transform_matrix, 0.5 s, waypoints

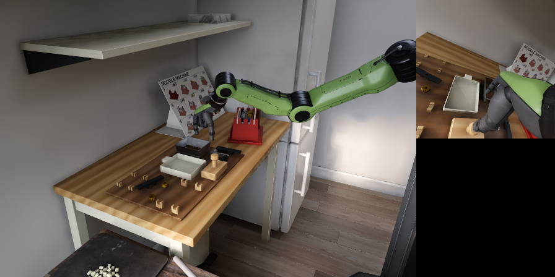R 570 -546 988, 0 7 -100, 20 -98 -7, 47, tips 15 5 125, 15 91 126, 6 44 74, -10 40 66. Base. Camera 1072 429 1467, -43 -80 -41, -88 47 0
matrix: 0.980 0.201 0.000 0.570 0.201 -0.977 0.074 -0.546 0.015 -0.073 -0.997 0.988; gripper: 0.047; thumb: 0.015 0.005 0.125; index: 0.015 0.091 0.126; middle: 0.006 0.044 0.074; ring: -0.010 0.040 0.066
base: 0.000 0.000 0.000

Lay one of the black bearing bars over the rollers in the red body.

matrix: 0.946 -0.310 0.094 0.505 -0.314 -0.949 0.037 -0.581 0.077 -0.064 -0.995 0.944; gripper: 0.024; thumb: 0.015 0.020 0.125; index: 0.015 0.073 0.125; middle: 0.006 0.043 0.074; ring: -0.010 0.041 0.066
